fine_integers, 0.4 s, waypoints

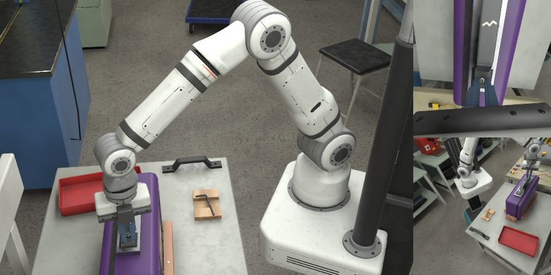R 404 398 973, 0 0 -100, -78 -63 0, 8. Base. Camera -68 1035 1793, 32 -74 -59, -92 -39 -2
40379,39805,97350,28346,-13477,-48,837,0,0,0

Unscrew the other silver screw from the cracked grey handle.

40141,39331,97338,31393,-1366,-78,1838,-1,0,-5
